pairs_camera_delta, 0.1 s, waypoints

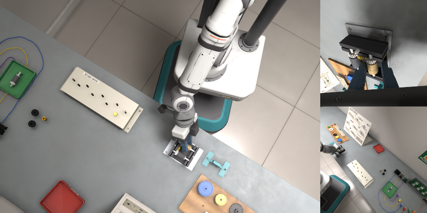R 97 139 1129, 12 74 66, 47 -63 61, 27. Camera 1169, 0 -21 -98

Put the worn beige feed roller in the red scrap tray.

position x=+0 y=+0 z=-1 rotation rx=+0.1 ry=-0.4 rz=-0.6 grip=-25
